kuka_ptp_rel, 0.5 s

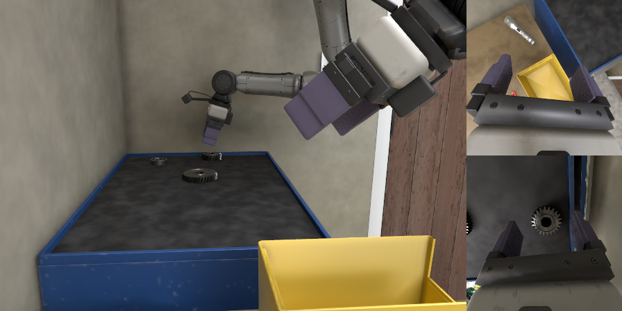R joints -17 -9 44 111 9 -76 164, 233 -449 67, 26 -14 -95, -48 -88 0, 78. L joints 9 21 7 98 63 -84 113, 509 292 237, 38 -64 -67, -90 -41 -12, 94. Torso joints 715. Base. Camera 804 576 290, -53 -82 -23, -84 54 0

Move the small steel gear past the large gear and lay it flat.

R: PTP_REL {A1 1.01, A2 -0.15, A3 0.42, A4 -7.87, A5 -0.17, A6 7.07, A7 -1.70}
R: GRIP(68.0)
